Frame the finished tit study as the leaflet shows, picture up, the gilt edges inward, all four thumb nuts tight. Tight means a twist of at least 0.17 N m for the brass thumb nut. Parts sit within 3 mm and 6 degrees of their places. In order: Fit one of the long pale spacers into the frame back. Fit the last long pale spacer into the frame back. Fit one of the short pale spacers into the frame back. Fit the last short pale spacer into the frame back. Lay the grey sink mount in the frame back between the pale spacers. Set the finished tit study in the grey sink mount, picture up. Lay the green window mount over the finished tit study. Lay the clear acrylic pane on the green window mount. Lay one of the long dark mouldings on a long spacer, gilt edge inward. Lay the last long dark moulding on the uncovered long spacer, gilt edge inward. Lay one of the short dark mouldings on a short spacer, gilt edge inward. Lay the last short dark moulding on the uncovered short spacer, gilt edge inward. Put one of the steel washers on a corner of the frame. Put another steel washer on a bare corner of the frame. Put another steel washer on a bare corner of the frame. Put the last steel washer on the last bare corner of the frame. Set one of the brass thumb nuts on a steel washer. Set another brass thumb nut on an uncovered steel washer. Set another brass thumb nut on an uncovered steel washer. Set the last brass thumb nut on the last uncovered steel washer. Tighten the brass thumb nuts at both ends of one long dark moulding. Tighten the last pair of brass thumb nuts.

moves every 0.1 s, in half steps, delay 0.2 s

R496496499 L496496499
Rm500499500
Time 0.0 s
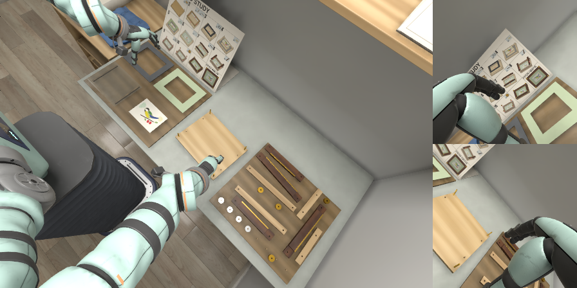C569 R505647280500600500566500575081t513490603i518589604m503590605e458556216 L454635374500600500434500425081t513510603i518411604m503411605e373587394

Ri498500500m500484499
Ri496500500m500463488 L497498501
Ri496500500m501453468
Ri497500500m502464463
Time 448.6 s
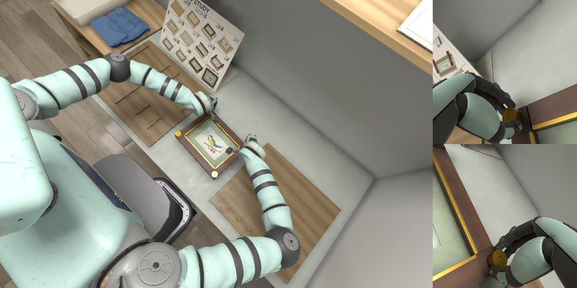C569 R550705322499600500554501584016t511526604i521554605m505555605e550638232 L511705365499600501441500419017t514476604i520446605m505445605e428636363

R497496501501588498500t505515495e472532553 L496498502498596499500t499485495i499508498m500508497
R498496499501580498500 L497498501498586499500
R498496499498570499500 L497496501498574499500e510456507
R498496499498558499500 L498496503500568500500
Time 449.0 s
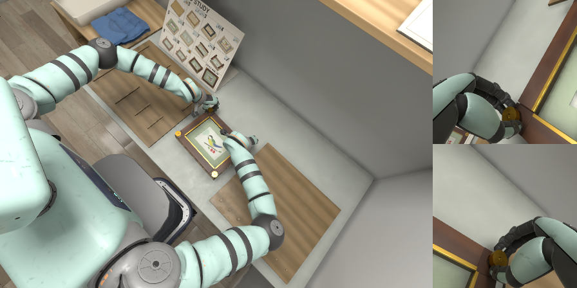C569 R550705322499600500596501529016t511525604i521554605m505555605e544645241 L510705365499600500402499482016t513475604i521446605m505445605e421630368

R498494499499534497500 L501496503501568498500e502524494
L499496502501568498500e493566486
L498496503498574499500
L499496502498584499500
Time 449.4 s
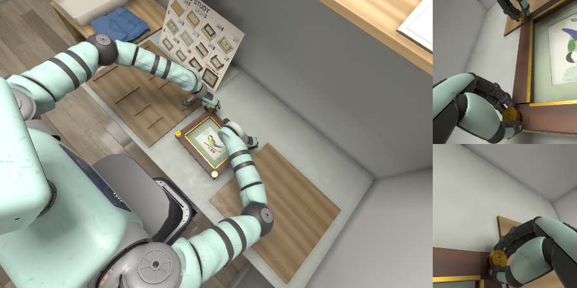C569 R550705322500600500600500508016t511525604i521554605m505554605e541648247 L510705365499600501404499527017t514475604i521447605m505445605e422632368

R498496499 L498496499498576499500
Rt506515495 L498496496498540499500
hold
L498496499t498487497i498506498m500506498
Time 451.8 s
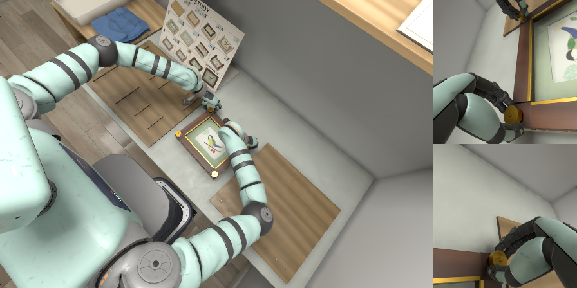C569 R551705322500600500600500508017t513525604i520554605m505554605e541648247 L510705365499600501400499496025t512480605i520442605m506441605e422628369

R498496499 L499496502501412498500
L499496502503408499500
L500496500503406499500
L498498499502406501500
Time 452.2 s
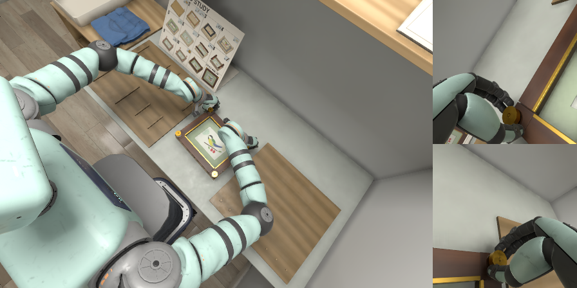C569 R551705322500600500600500508017t513525604i520554605m505554605e541648247 L511705365499600499417499444026t512480605i520441605m506441605e423637366

Rt504516495m500493497 L498498499502406501500
L497498498503406502500e566518443
L497498498502408504500
R493494500500498500500t500517495i499493498 L499498497501416506500t500496500i500504500m500504500
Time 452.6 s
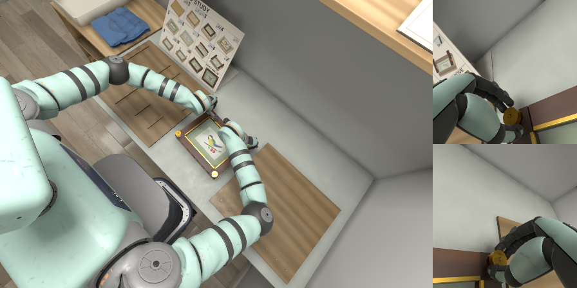C569 R551705322500600500600500508017t513524604i520554605m505554605e541648247 L511705366501600499473499404027t512480605i520441605m506441605e434643357

R498496499498502499500 L496498502502498501500t500499500i500501500m499500500
Li500499500
Lt500501500i500498500m500498500
hold
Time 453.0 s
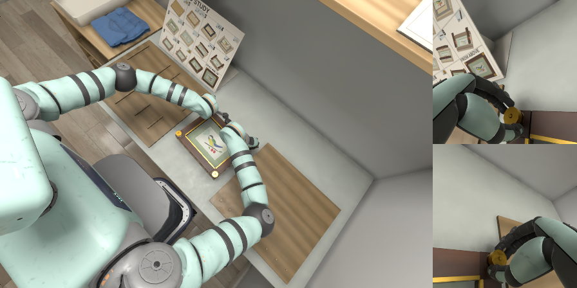C569 R551705322498600501600502508017t513524604i520555605m505553605e541648247 L511704366505600498490499400024t512479605i520443605m505443605e434643356

hold
R498496499499498497500t502513496i499493498m500494498 L498498499503504507500t500501500
R498496499501494496500t501505499i500497499m500498499 L499500497503510509500
R497496501499488497500t499500500i500501500m500501500 L501500496503514507500
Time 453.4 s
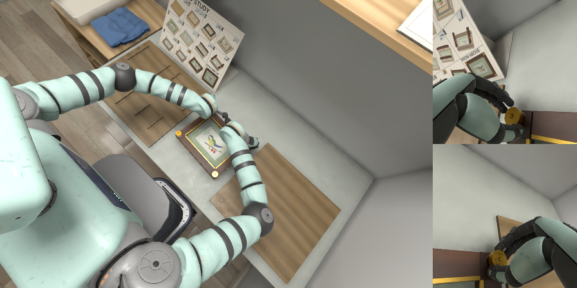C569 R551705322499600500600501508017t513524604i520555605m505553605e541648247 L511704366502600499490499401026t512480605i520441605m506441605e435643355

R497496501498480499500t499499500i500502500m500502500 L501498496503516502500
R500496500498456499500t500499500i500502500m500502500 L498498496502516501500
R500496500500430500500t500498500i500502500m500502500 L496498499502514501500
R498498499500418500500t500498500i500502500m500503500e531468449
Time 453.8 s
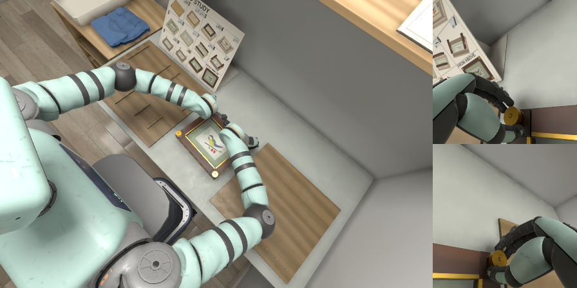C569 R551705322500600500598500521021t513523605i520556605m505556605e543646243 L511705366500600500480500402027t512480605i520441605m506441605e434642356

R498498496500416500500t499498499m500502500
R501496496502416501500
R499496497502414501500m500501500
R498496499501414503500
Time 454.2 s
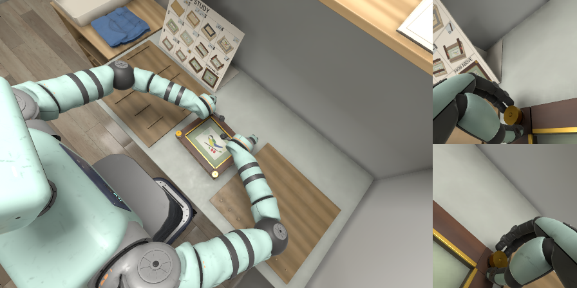C569 R551705322501600500562500578026t513520604i520558605m505558605e549640233 L511705366499600501475500403027t512480605i520441605m506441605e434642357

R497496498501416503500i500501500e516444505
R498494499502420501500
R503494499500426500500i500499500m500499500 Lt500498500i500501500m500501500
R502494501502444501500t500505501i500493500m500495500 Lt500494500i500505500m500505500
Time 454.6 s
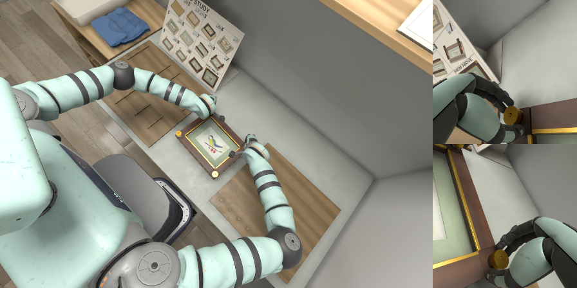C569 R551705322500600499511501599027t512519604i520559605m505559605e552629233 L511705366499600501475500403027t512480605i520441605m506441605e434642356

R496494502503466502500t500510501i500490500 L498496499
R497496501502484501500i500495500m500495500 Lt500495500i500505500m500505500
Rt500501500i499499500m500499500 Lt501498499i500501499m500501499
Rt501507497i498496498m500497498 Lt501492498i499504499m500503499
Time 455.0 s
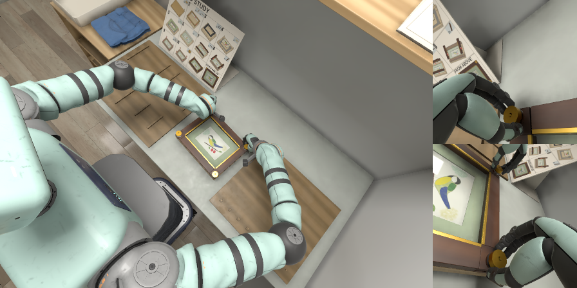C569 R551705322500600501475499597019t512523605i521554606m505555605e552630234 L511705366499600501475500403020t512477605i520445606m506445606e434642356

Rt501513495i498492497m500494497 Lt502488496i499506498m499505498
Rt501516494i499491497m500492497
Lt501488497i499507498
Rt501516495 L498496499500512500500
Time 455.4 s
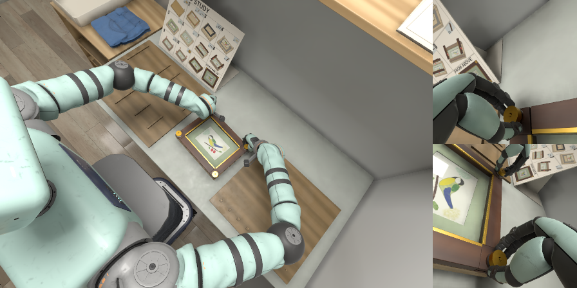C569 R551705322500600500474499597017t513524604i520554605m505554605e552631234 L511705366499600501475500403017t512476604i520445605m505447605e434642356

L498496499498546499500
L497496501498576499500e454480541
L497496501499590497500t502488496m500505498
Rt500512497i498493498m500494498 L498496499498592499500t502486496i499508498
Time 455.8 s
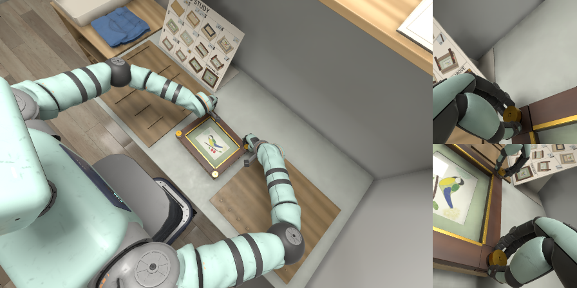C569 R551705322500600501475499597017t513524604i521554605m505554605e552631234 L511705366499600500446500416017t512475604i520445605m505447605e428640361

Rt500511497i499494498m500495498 L497496498500592500500t502484495i499509497m500506497e470466528
L497496498498590499500
Ri499494499 L497496498498584499500i499510497
L498494499498578499500
